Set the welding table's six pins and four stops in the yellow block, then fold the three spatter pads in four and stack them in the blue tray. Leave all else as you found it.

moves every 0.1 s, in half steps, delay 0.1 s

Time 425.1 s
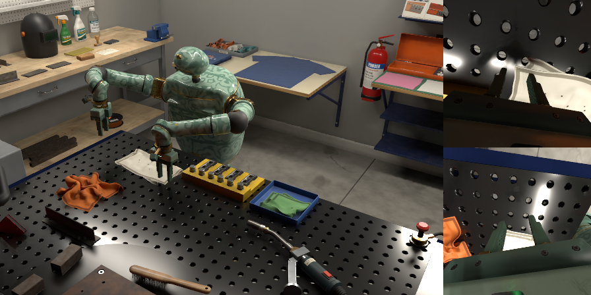C528 R368730718500600500524500597044e349685788 L443751654500600500417500556040e515686658

L467482557
L465484558
L465486558
L466486560
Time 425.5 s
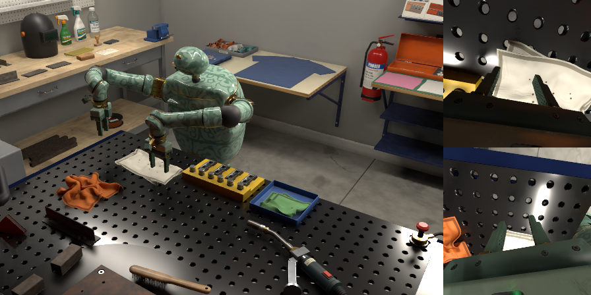C528 R368730718500600500524500597044e349685788 L436746666501600499417501556064e507681660

L466484560
L467484557
L469486553
L472488547
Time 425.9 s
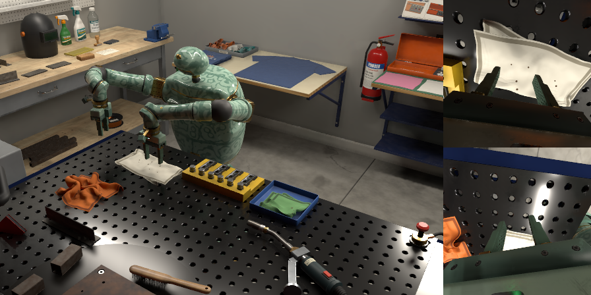C528 R368730718500600500524500597044e349685788 L429743678501600499417501556064e498678665

L478490537
L484494528
L493496516
L499498505
